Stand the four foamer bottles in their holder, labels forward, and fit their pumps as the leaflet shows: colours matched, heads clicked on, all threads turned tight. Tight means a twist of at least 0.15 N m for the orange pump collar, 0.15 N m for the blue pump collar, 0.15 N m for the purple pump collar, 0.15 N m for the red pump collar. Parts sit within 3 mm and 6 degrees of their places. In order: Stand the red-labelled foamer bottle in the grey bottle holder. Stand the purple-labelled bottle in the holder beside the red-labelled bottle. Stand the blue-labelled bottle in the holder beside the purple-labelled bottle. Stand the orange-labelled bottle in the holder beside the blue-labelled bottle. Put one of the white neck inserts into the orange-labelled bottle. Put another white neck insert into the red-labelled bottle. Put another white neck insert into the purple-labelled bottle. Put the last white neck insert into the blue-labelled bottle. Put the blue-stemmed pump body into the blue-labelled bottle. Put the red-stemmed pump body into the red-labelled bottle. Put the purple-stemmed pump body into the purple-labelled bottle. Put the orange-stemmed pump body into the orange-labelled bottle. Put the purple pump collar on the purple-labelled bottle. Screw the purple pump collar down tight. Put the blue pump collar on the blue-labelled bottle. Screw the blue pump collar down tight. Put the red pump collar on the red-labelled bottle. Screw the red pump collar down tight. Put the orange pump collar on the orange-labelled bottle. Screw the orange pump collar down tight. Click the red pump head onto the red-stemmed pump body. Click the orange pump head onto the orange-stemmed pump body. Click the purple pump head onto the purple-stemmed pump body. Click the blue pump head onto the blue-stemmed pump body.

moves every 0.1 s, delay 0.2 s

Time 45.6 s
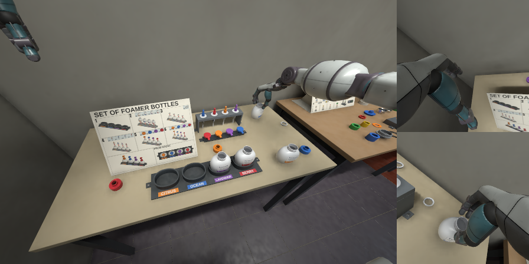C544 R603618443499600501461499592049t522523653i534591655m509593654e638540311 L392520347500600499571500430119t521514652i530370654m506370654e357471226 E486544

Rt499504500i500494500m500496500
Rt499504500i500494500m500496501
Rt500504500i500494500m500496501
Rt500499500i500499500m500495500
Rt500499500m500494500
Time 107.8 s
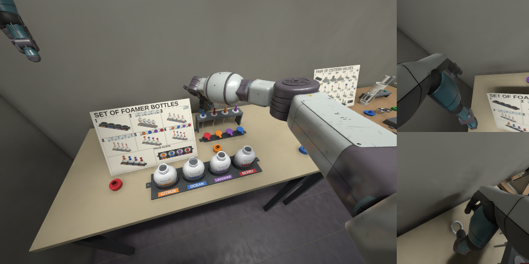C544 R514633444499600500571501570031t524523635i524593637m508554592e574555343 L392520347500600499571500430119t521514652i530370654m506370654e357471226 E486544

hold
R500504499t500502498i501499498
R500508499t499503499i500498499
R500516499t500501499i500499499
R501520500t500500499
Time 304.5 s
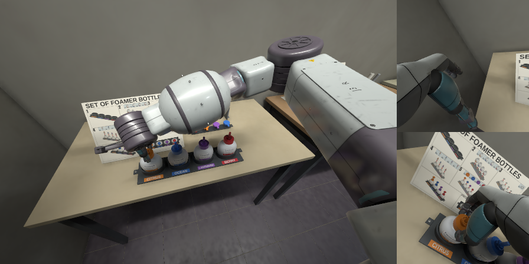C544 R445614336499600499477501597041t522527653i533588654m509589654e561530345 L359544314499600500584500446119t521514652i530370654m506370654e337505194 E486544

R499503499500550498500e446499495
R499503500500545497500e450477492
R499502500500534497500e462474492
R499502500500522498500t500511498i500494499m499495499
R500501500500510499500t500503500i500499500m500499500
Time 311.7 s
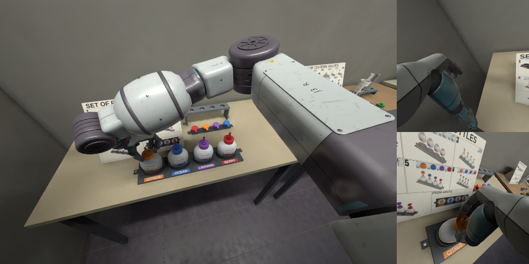C544 R444614337499600499558501581040t521527653i534587654m509588654e533529344 L359544314499600500584500446119t521514652i530370654m506370654e337505194 E486544

R500500500m500501500e497497499
R500500500i500501500
R500500499499495500500t500501500i500501500m500502500
R501500499499488500500t500499500i500502500m500502500
R501500499500475500500t500494500i500507500m500506500
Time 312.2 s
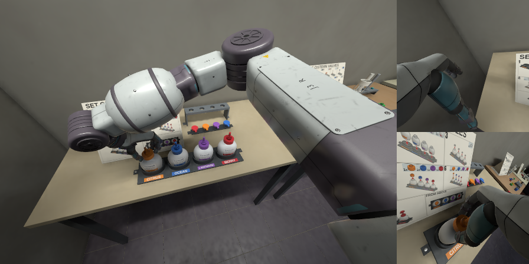C544 R444614337500600499568501574044t521525653i534588654m509589654e530527343 L359544314499600500584500446119t521514652i530370654m506370654e337505193 E486544

R501500500500463500500t501490500i500511500m500510500e525483502
R501500500500454500500t501490500i500510500m500509500
R502499500500449501500t501495500e546483502
R501499499500447501500e552484501
R501499500499447501500
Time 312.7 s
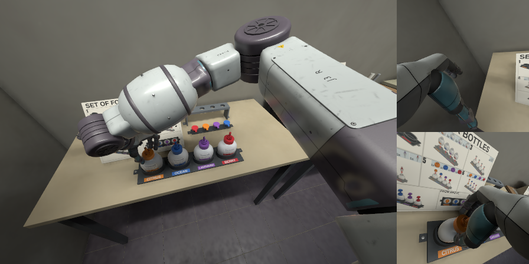C544 R445614336501600499525501597062t521516653i534599655m509599654e539521343 L359544314500600500584500446119t521514652i530370654m506370654e337505193 E486544

R501499500499447501500e557494499
R501500501499448502500e554495496
R501499501499451502500
R501500500498455502500e534491494
R500499501498460502500 Le500500501
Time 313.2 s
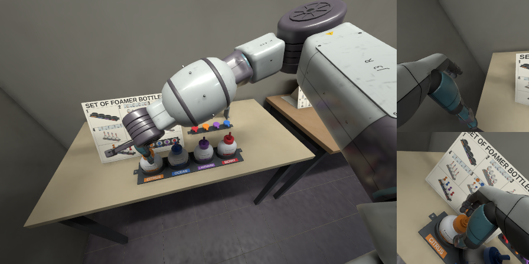C544 R445614336502600501438501579066t522515653i534601654m509601654e564515343 L359544314500600500584500446119t521514652i530370654m506370654e337505193 E486544

R499499501499469502500e508481494
R500501500499477501500
R499498500499481501500e490473493
R500499501498481500500
R500500501499481500500t500503500i500499500m500499500e493487497
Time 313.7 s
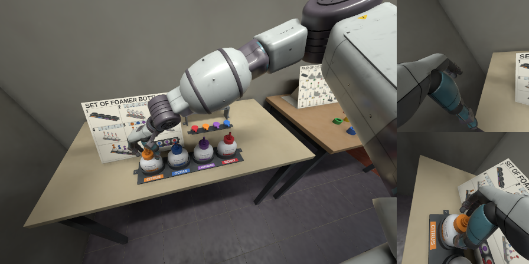C544 R445613336500600501404500527066t522515653i534601654m509601654e571507340 L359544314499600500584500446119t521514652i530370654m506370654e337505193 E486544

R499500502499481500500t500505500i500495500m500496500e508518505
R499501500499480501500t500506500i500498500m500498500e520546511
R500500501499479501500t500501500e522558512
R501500501500479500500t500501500i500498500m501498500e517560510
R501500500500479500500t500505500i499496500m500497500 Le500499500
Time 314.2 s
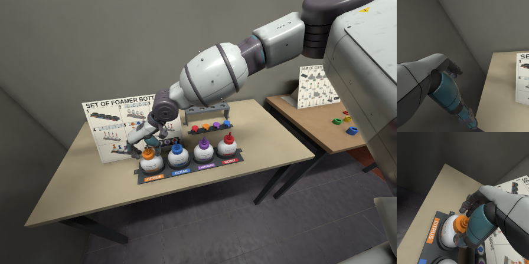C544 R444613337499600501400499494059t522519653i534598655m509598654e572508340 L359544314500600500584500446119t521514652i530370654m506370654e337505194 E486544

R500500499499480500500t500499500i500499500m500499500
R498498500499484500500t500502500i500498500m500497500
R500503499t500503500i500495500m500495500
R500501501500498500500i500495500
Rt500504500i500495500m500495500
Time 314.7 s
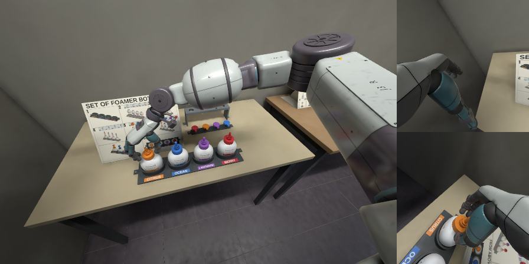C544 R444613337499600500408499460055t522521653i534596655m509596654e576530344 L359544314499600500584500446119t521514652i530370654m506370654e337505194 E486544

Rt499503500i500495500m500495500
Rt499503500i500495500m500495500
Rt500499500i500495500m500495500
Rt501505499i500498499m500498499
R500500500t501514498i499495499m500495498
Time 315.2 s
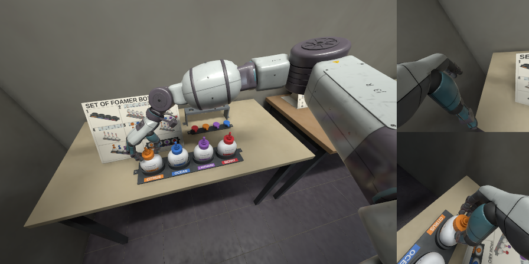C544 R444613337499600500409499459043t521525653i534588655m509589655e576531344 L359544314499600500584500446119t521514652i530370654m506370654e337505193 E486544

Rt502524495i499492498m500492497
Rt502524495i499490498m500490497
Rt502523495i499488498m500488497
hold
Ri498488497
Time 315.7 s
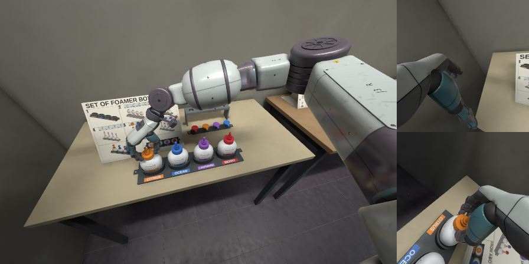C544 R444613337499600500409499459040t522527653i534587654m509588654e576530343 L359544314499600500584500446119t521514652i530370654m506370654e337505193 E486544

hold
hold
R500500500500502500500
R500501500500505500500
R500502499500512500500
R500502499500521500500e500469496
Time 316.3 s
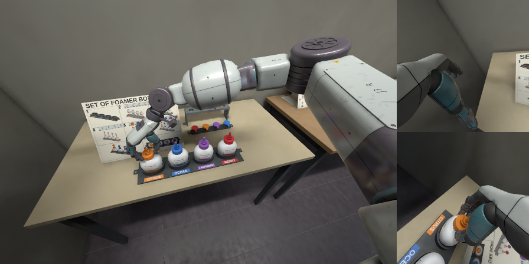C544 R444613337499600500409499460040t522527653i534587654m509587655e576530343 L359544314499600500584500446119t521514652i530370654m506370654e337505193 E486544

R500502499501526500500
R500502499501525500500
R501503499500524500500
R501503499500523500500e499490498
R500503499500523499500e507517503
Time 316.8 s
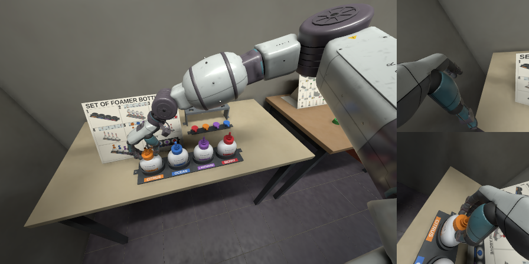C544 R444614337499600501400499492040t522527653i534586654m509587654e574515342 L359544314499600500584500446119t521514652i530370654m506370654e337505194 E486544

R500503500500528500500e512541506 Le500501499
R500503500500534500500
R500502501501539500500
R499502500501544499500
R499502500501547499500e469517507
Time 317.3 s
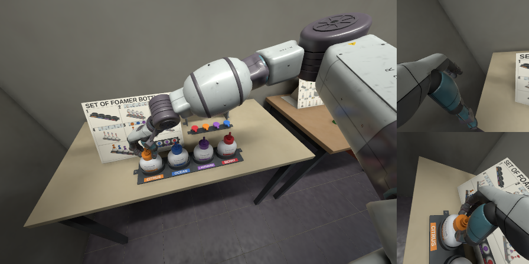C544 R444613336500600499407500538039t521527653i534586654m509587654e577522342 L359544314499600500584500446119t521514652i530370654m506370654e337505193 E486544

R500502500501548499500e458511506
R500502500501548499500e452508505
R499502500501549499500e446509503
R499502500501549498500
R500502500501548498500e447515499
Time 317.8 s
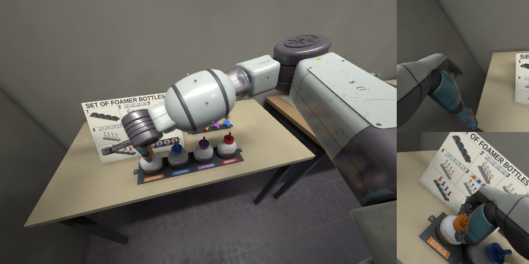C544 R444614336499600499462501593039t521527653i534586654m509587654e562530345 L359544314499600500584500446119t521514652i530370654m506370654e337505193 E486544

R500503500500548498500e452513498
R500502500500546498500e450492494
R500502500500540497500e455477492
R500502500501529498500e468479493
R500502500500518498500t501513498i499494499m499494498e480487495
